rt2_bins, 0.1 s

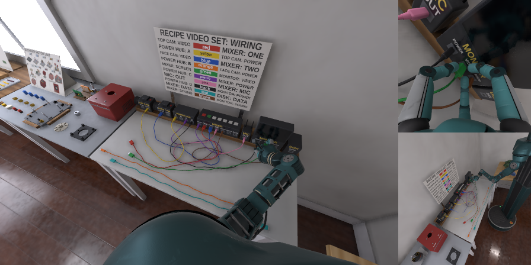R 430 -505 83, 66 -56 -50, -37 -83 43, 24, tips 0 -22 152, 14 8 151, -19 11 152. Base. Head -18 50. Camera 104 -24 734, 61 -20 -76, -30 -95 0

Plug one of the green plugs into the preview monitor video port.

0 125 131 134 128 128 128 208 128 128 128 128 128 128 128 128 128 128 128 128 128 128
